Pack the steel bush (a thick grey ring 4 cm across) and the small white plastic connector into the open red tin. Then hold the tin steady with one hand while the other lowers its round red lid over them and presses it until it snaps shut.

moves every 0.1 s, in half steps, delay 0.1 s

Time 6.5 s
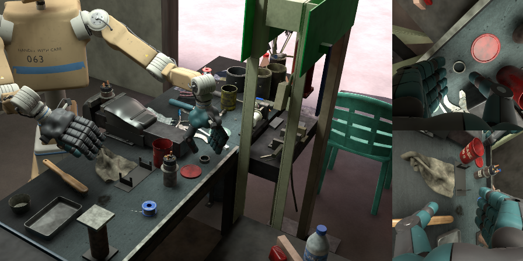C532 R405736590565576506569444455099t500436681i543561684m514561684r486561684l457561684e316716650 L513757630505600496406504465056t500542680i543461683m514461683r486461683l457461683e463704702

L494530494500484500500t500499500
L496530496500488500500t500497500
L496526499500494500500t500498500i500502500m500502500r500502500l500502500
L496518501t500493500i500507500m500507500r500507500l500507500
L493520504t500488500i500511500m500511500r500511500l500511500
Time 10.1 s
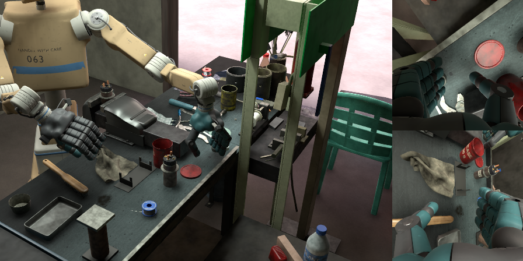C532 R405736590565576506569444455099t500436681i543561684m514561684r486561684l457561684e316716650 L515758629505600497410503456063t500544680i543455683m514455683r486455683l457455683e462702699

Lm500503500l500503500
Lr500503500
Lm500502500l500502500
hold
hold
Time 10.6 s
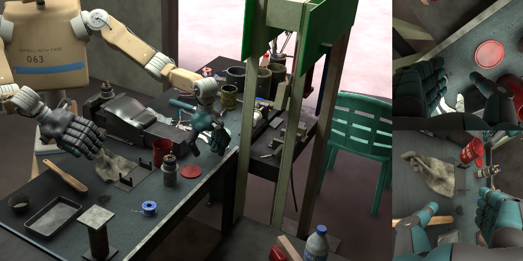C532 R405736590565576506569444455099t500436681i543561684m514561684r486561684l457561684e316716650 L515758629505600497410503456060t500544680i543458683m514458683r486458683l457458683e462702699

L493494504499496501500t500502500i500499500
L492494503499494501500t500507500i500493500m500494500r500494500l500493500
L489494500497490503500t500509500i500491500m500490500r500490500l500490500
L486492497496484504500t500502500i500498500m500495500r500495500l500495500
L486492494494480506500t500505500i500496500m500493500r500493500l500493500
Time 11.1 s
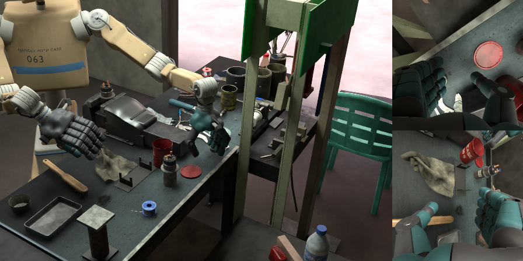C532 R405736590565576506569444455099t500436681i543561684m514561684r486561684l457561684e316716650 L513758628503600496413501451071t500549680i543453683m514453683r486453683l457453683e462702699

L484494493496480507500m500495500r500495500l500495500
L483494492496480507500t500509500i500493500m500488500r500488500l500488500
L483494492494480509500t500504500i500499500m500494500r500494500l500494500
L486496494493480507500t500508500i500496500m500490500r500490500l500490500
L487496493494480506500t500504500i500501500m500494500r500494500l500494500
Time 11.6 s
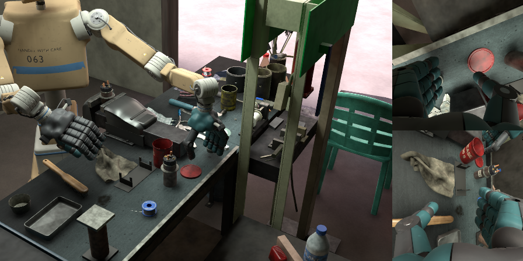C532 R405736590565576506569444454099t500436681i543561684m514561684r486561684l457561684e316716650 L510758625497600492425492435084t500554680i543445684m514444684r486444684l457444684e462701698

L490498493496480507500t500509500i500495500m500488499r500488499l500488499
L490498490494480509500t500505500i500501500m500493499r500493499l500493499
L490498490496480507500t500509500i500496500m500489499r500489499l500489499
L491498492494480506500t500512500i500494500m500485499r500485499l500485499
L491498492494480506500t500517500i500489500m500481498r500481498l500480498
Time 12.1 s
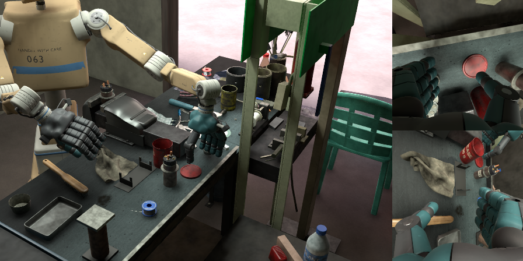C532 R405736590565576506569444455099t500436681i543561684m514561684r486561684l457561684e316716650 L509759621492599486440484422103t500563680i543434683m514434683r486434683l457434683e462699696

L493500496496482504500t500519500i500488501m500480498r500480498l500480498
L494496497497488503500t500517500i500492501m500474496r500474496l500473496
L496496501497494503500t500520500i500488501m500477497r500477497l500477497
L494494503t500514501i500496503m500477495r500477495l500477495
Li500500502
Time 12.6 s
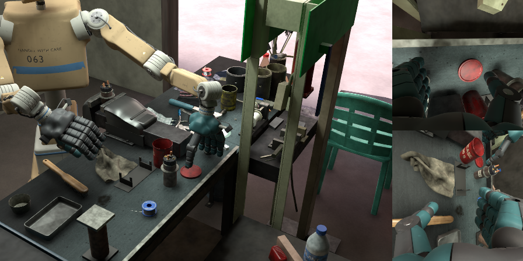C532 R405736590565576506569444455099t500436681i543561684m514561684r486561684l457561684e316716650 L508760619489598482450479416156t500587681i543404681m514404681r486404681l457404681e461698695

Lt500506499m500491497r500491497l500491497
Lt500504499m500497499r500497499l500497499
Lm500497499r500497499l500497499
Lm500498500r500499500l500498500
Lm500499500r500499500l500499500
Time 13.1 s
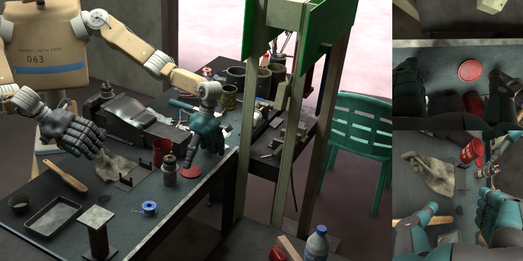C532 R405736590565576506569444455099t500436681i543561684m514561684r486561684l457561684e316716650 L508760618489598482450479416156t500596680i543397680m514397680r486397680l457397680e461699695

Li500509503
Li500507502m500501500r500501500l500501500
hold
Li500508502m500502500r500502500l500502500
Li500507502m500504501r500504501l500504501
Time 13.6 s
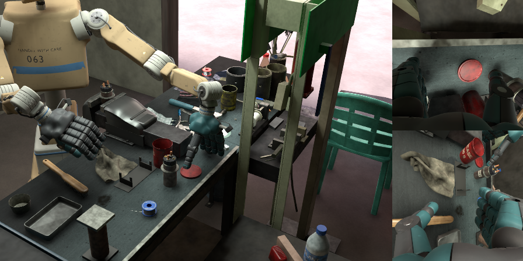C532 R405736590565576506569444455099t500436681i543561684m514561684r486561684l457561684e316716650 L508760619489598482450479416156t500597680i543400681m514400681r486400681l457400681e461699695

Lm500506502r500506502l500506502
Lm500506502r500506502l500506502
hold
Lm500501500r500501500l500501500
hold
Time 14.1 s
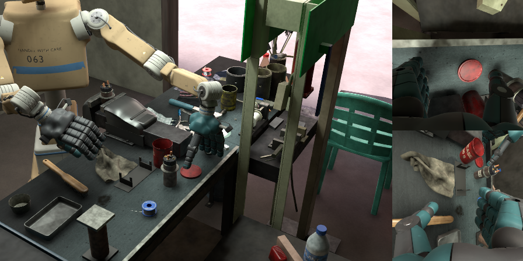C532 R405736590565576506569444455099t500436681i543561684m514561684r486561684l457561684e316716650 L508760619489598482450479416156t500597680i543407683m514407683r486407683l457407683e461699695

hold
hold
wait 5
L494494509t500495500i500506500m500506500r500501500l500506500
L496496510
L499496513t500495500
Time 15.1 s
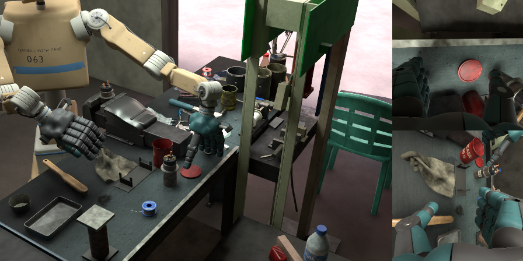C532 R405736590565576506569444455099t500436681i543561684m514561684r486561684l457561684e316716650 L508760619489598482450479416156t500596680i543408683m514408683r486408683l457408683e461699696

L499496516t500494499i500505500m500505500l500505500
L500496517t500495500i500505500m500505500l500505500
L500498517t500494500i500508500m500508500r500496500l500508500
L499496516t500490500i500512500m500512500l500512500
L500498514t500489500i500512500m500512500l500512500
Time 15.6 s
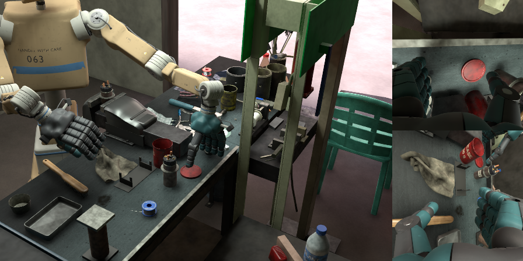C532 R405736590565576506569444455099t500436681i543561684m514561684r486561684l457561684e316716650 L510761621489598482450479416145t500586681i543415684m514415684r486415684l457415684e463700698

L500498514t500489500i500511500m500511500l500511500
L499496516t500490499i500510499m500510499l500510499
L500498517t500491499i500510499m500510499l500510499
L502498516t500497499i500510499m500510499l500510499
L500496511t500497499i500510499m500510499l500510499
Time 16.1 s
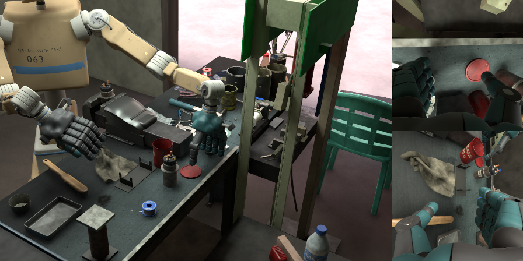C532 R405736590565576506569444454099t500436681i543561684m514561684r486561684l457561684e316716650 L511761624489598482450479416124t500573681i543423684m514423684r486423684l457423684e464701700

L499496510t500499500i500498499m500498499r500493500l500498499
Lt500493501i500501500m500501500r500501500l500501500
Lt500483501i500504501m500504501r500504501l500504501
Lt500474500i500510501m500510501r500510501l500510501
L493494504t500475499m500510501l500510501
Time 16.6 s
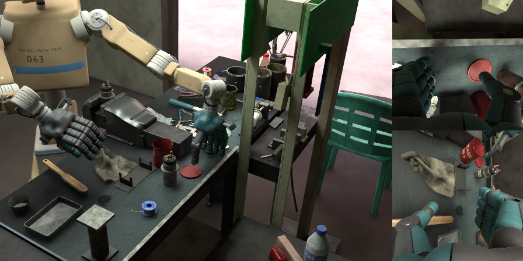C532 R405736590565576506569444455099t500436681i543561684m514561684r486561684l457561684e316716650 L512761625489598482450479416111t500563681i543426685m514426685r486426685l457426685e464701701

Lt500479498i500512500m500512500r500512500l500512500
Lt500518499i500502498m500503498r500503498l500503498
L494494506
Lt500524500i500497499m500497498r500497498l500497498
hold
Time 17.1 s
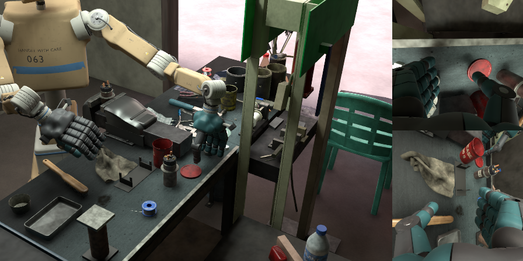C532 R405736590565576506569444455099t500436681i543561684m514561684r486561684l457561684e316716650 L512762625489598482450479416099t500560681i543435683m514435683r486435683l457435683e464701701

hold
Lm500499500r500499500l500499500
L494492506500498497500
L490490507496498493500t500501500
L485490510494500489500
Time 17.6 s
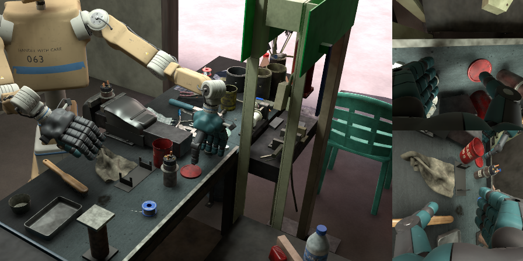C532 R405736590565576506569444454099t500436681i543561684m514561684r486561684l457561684e316716650 L512761625490598482450479416110t500569680i543434683m514434683r486434683l457434683e464701702

L480488511490500485500
L477486511489500483500
L482494510491500489500
L490502504494502494500
L500504500496502496500
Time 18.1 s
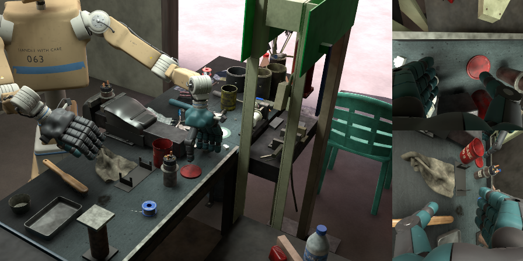C532 R405736590565576506569444455099t500436681i543561684m514561684r486561684l457561684e316716649 L508760627503597474448480417110t500569680i543433683m514433683r486433683l457433683e467712717

L506502497497500494500
L508498497497500494500
L507496496496500496500
L508494497497500494500
L508494497496500493500r500501500
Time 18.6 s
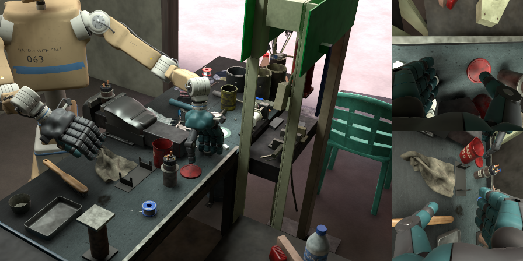C532 R405736590565576506569444455099t500436681i543561684m514561684r486561684l457561684e316716649 L511761626508595471446480418110t500569680i543433683m514433683r486433683l457433683e467713718

L507492496494500492500
L506488497494500492500m500501501r500501501l500501501
L504480499496500493500
L501470501
L499460501
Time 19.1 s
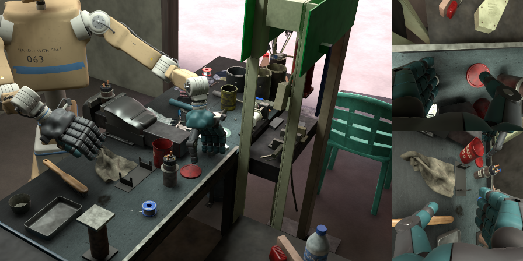C532 R405736590565576506569444455099t500436681i543561684m514561684r486561684l457561684e316716649 L513759624514594468445480419110t500569680i543434684m514434684r486434684l457434684e468713720

L499456501
L497462503
L497472503
L499484501
hold
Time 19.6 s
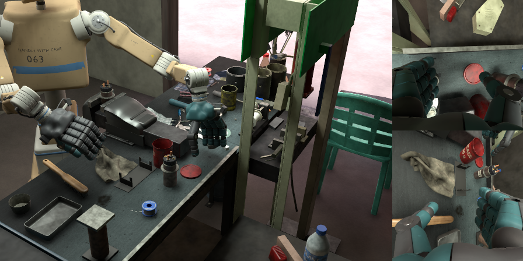C532 R405736590565576506569444455099t500436681i543561684m514561684r486561684l457561684e316716649 L513751624514593467445480419109t500569680i543434684m514434684r486434684l457434684e469710719

hold
Lm500500499r500500499l500500499
hold
L496494504l500499499
L496492504m500499500
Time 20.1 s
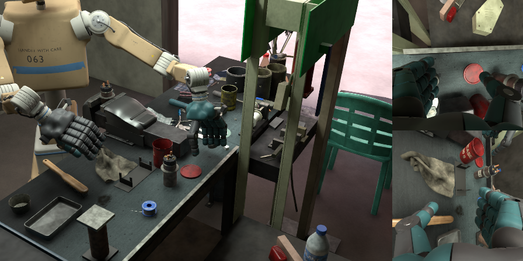C532 R405736590565576506569444455099t500436681i543561684m514561684r486561684l457561684e316716649 L513751624514593467445480419109t500569680i543434683m514434683r486434683l457434683e469710719

L494490506r500499500
hold
hold
Ri500499500m500499500r500499500l500499500 L499492501
R499494504503502500500t500505500i500494500m500494500r500494500l500494500 L499484501
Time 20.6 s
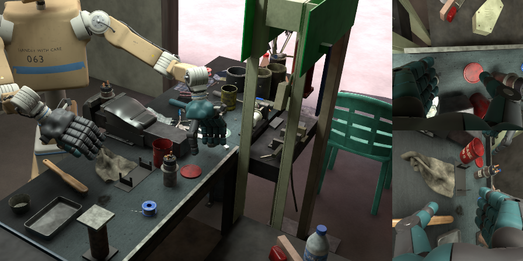C532 R405736590565576506569444455099t500436681i543561684m514561684r486561684l457561684e316716649 L513750624514593467445480419110t500569680i543434683m514434683r486434683l457434683e469710720

R500490503507502499500t500511500i500488500m500488500r500488500l500488500 L496472501499498501500
R504486504513504496500t500511500i500488500m500488500r500488500l500488500 L490458496499494504500
R507482504518506493500t500511500i500488500m500488500r500488500l500488500 L482450487496490507500
R509480503523508491500t500510500i500495500m500495500r500495500l500495500 L470450476494484514500
R510476501525508491500t500505500i500496500m500496500r500496500l500496500 L463454469493480518500
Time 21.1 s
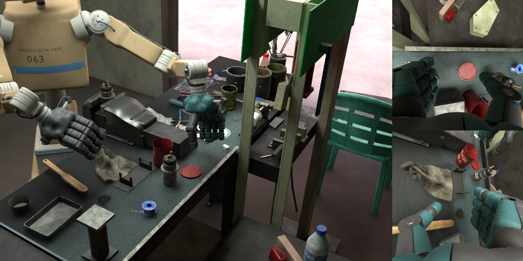C532 R407734591568573512565448445075t500447681i543547684m514547684r486547684l457547684e315713647 L510741622512593466451476416110t500569680i543434683m514434683r486434683l457434683e470706718

R511476506525508491500t500505500i500498500m500498500r500498500l500498500 L453454462493476521500l500500501
R511476506525508491500i500497500m500497500r500497500l500497500 L446456461493474521500
R511476506525508491500i500499500m500499500r500499500l500499500 L440456464493476521500
R510476507525508491500t500504499i500498500m500498500r500498500l500498500 L438456466493476521500
R509478508525508491500t500501500i500499500m500499500r500499500l500499500 L429456467493476521500r500501500
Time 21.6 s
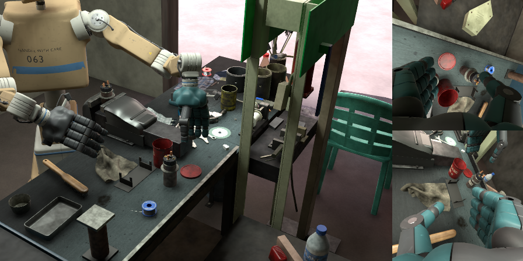C532 R412727591575562525556461427066t500452681i543544684m514544684r486544684l457544684e315704643 L495729610500592461481461410110t500569680i543433684m514433684r486433684l457433684e467703708

R509476506523510491500i500499500m500499500r500499500l500499500 L421458467493474521500
R509478506521508493500i500501500m500501500r500501500l500501500 L415464469493474521500m500501500
R509480508521506493500 L412470469490476521500
R504484510516506496500 L412478472490476521500
R500490508508504497500 L415484475492476523500
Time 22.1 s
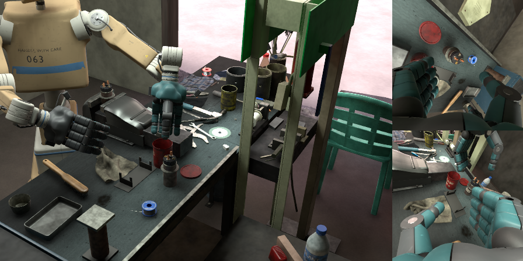C532 R415723592580552531549474417066t500453681i543544684m514544684r486544684l457544684e316700641 L472721601493588453513454412110t500569680i543434684m514434684r486434684l457434684e462706702

L418490475492478526500
L425494476492480526500
L432498475492482526500l500501500
L438500475492482528500l500501500
L446500478493484527500l500501500
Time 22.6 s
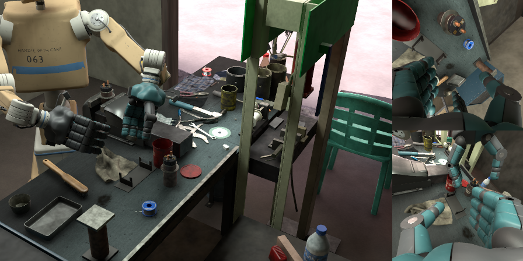C532 R415723592581550531548475416066t500453681i543545684m514545684r486545684l457545684e316700641 L452721593483581444542454422110t500569680i543434684m514434684r486434684l457434684e457714699

L456498479495488523500l500500499
L467498485496490516500l500500499
L480498492497494511500
L490496499
R496494507
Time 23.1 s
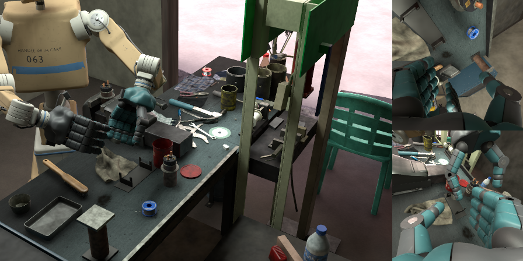C532 R415723592581550531548475416066t500453681i543545684m514545684r486545684l457545684e316700641 L445721588477576439554458427109t500569680i543434683m514434683r486434683l457434683e454717698

Ll500499500
hold
Lm500499500
R500498508
R507502513501500499500
R516508518
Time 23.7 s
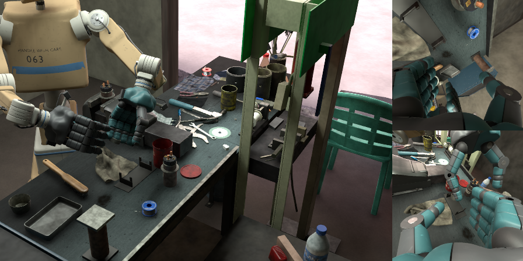C532 R417723593581550531548475416066t500453681i543545684m514545684r486545684l457545684e316700641 L445721589477576439554458427110t500569680i543434684m514434684r486434684l457434684e454716698

R523514522
R528516525
R530518524
R526516520
R523512520
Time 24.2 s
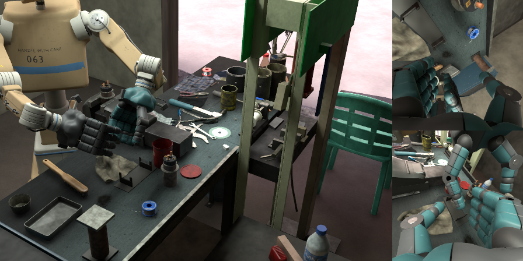C532 R425728597581550532548475416066t500453681i543545684m514545684r486545684l457545684e321700643 L445721589477576439554458427110t500569680i543434684m514434684r486434684l457434684e454717698

R514508517
R506502514
hold
hold
hold
R493496510
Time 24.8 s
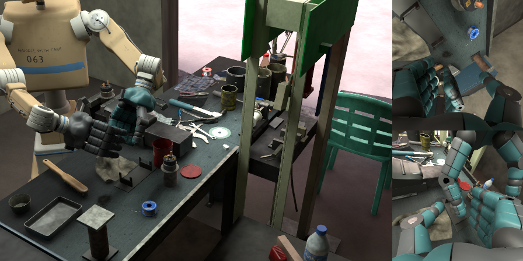C532 R429731598581550531548475416066t500453681i543545684m514545684r486545684l457545684e324697644 L445721589477576439554458427110t500569680i543434684m514434684r486434684l457434684e454717698

Rt500503500i500497500m500497500r500497500l500497500
Rt500509500i500491500m500491500r500491500l500491500
Rt500512500i500488500m500488500r500488500l500488500
Rt500512500i500488500m500488500r500488500l500488500
Rt500513500i500487500m500487500r500487500l500487500
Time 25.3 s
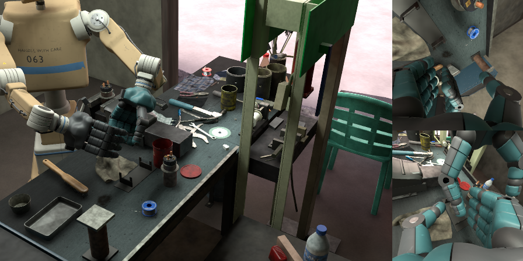C532 R429731598581550531548475416050t500460681i543536684m514536684r486536684l457536684e324696644 L445721589477576439554458427110t500569680i543434684m514434684r486434684l457434684e454717698

Rt500505500i500498500m500498500r500498500l500498500
Rt500508498i500497499m500497499r500497499l500497499
Rt500515495i500495498m500494498r500495498l500495498
Rt500516495i500493498r500493498l500493498
Rt500509497i500496499m500495499r500496499l500496499
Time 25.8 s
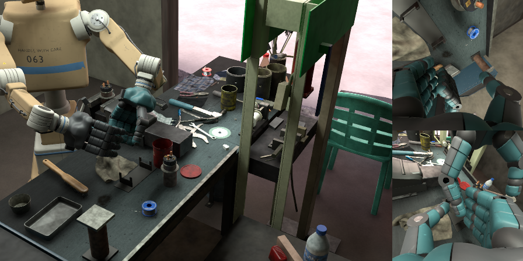C532 R429731598581550531548475416032t500470680i543528683m514528683r486528683l457528683e324696645 L445721588477576439554458427110t500569680i543434684m514434684r486434684l457434684e454716698

Rt500512497i500494499m500494499r500494499l500494499
Rt500514495i500493498m500493498r500493498l500493498
Rt500516495m500492498r500492498
Rt500517495i500492498m500492498l500492498
Rr500492498
Rt500518494m500491498
Ri500492498r500492498l500492498 L499494504
L499490507
Rt500519494r500491498 L500488508
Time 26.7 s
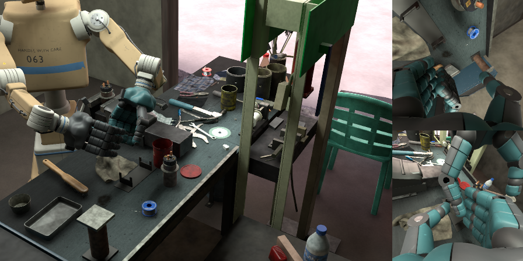C532 R429731598581550531548475416030t500471679i543527683m514527683r486527683l457527683e324697645 L445720589477576439554458427110t500569680i543434684m514434684r486434684l457434684e454716699

Rt500520493i500491497m500491497l500491497 L500486508
Rm500490497r500490497 L501484510
L504478513
Rt500520493 L507472518
L507464524
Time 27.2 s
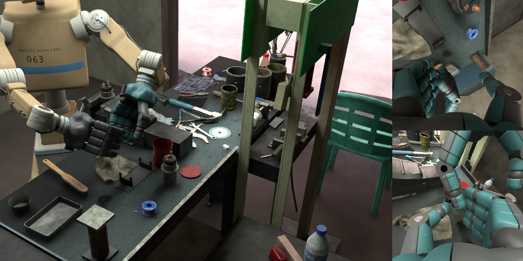C532 R429731598581550531548475416030t500471679i543527683m514527683r486527683l457527683e324696644 L446717591477576439554458427110t500569680i543434684m514434684r486434684l457434684e456715700

L510458527
L509460525499502499500t500495500i500506500m500506500r500506500l500506500
L506468523499508496500t500489500i500511500m500511500r500511500l500511500
L500480520497514492500t500488500i500512500m500512500r500512500l500512500
L493490513494522486500t500488500i500512500m500512500r500512500l500512500
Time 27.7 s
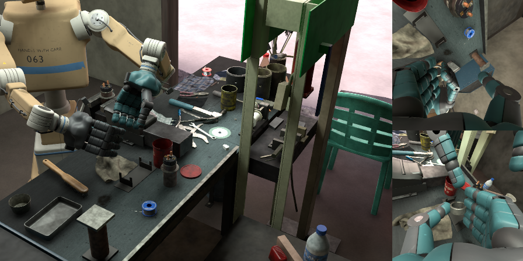C532 R429731598581550531548475416030t500471679i543527683m514527683r486527683l457527683e324696644 L449708598476576440548455425094t500562680i543442684m514442684r486442684l457442684e463708704

L490498510493528484500t500488500i500512500m500512500r500512500l500512500
L489500509493530484500t500488500i500510500m500510500r500510500l500510500
L489502509491530483500t500495500i500505500m500505500r500505500l500505500
L487502510493530482500t500495500i500503500m500503500r500503500l500503500
R492494511 L487500510493528482500t500498500i500501500m500501500r500501500l500501500
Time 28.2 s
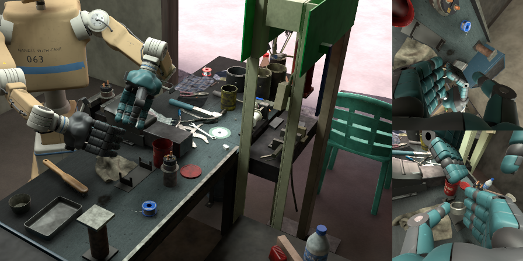C532 R429731598581550531548475416030t500471679i543527683m514527683r486527683l457527683e324696644 L447709600472576441521445419072t500551680i543454684m514454684r486454684l457454684e463708705

L487500507493528484500t500493500i500503500m500503500r500503500l500503500
L489502509493530484500t500499500i500501500m500501500r500501500l500501500
L489500509493530482500t500494500i500503500m500503500r500503500l500503500
L489500509493528482500t500499500i500500499m500500499r500500499l500500499
L489500509493528484500i500500499m500500499r500500499l500500499
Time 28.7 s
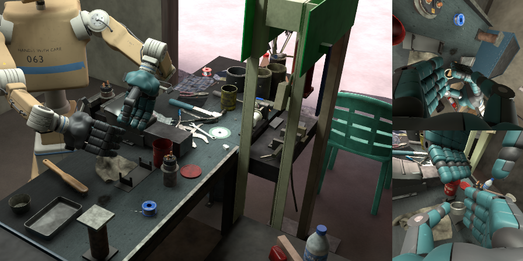C532 R429731598581550531548475416030t500471679i543527683m514527683r486527683l457527683e324697645 L444711602468577445485439423065t500547681i543457684m514457684r486457684l457457684e463709705

L489502509493530484500i500499500m500499500r500499500l500499500
L489502509493530482500
L487500510493530482500
L487500510494530483500
L487500507493528484500
